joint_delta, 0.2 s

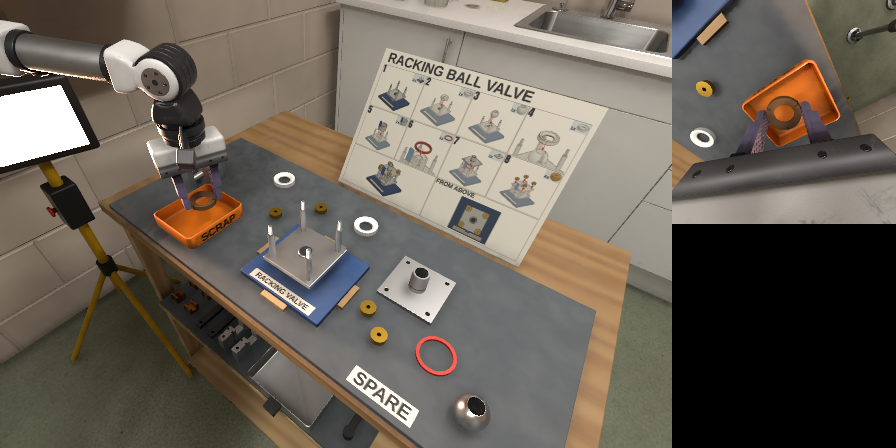R joints -64 104 83 131 75 86 50, 597 -24 81, 0 -1 -100, -89 46 0, 46. Torso joints 508. Camera 263 -472 504, 65 33 -69, 49 -87 5

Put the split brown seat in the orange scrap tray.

R474493509502511501526494
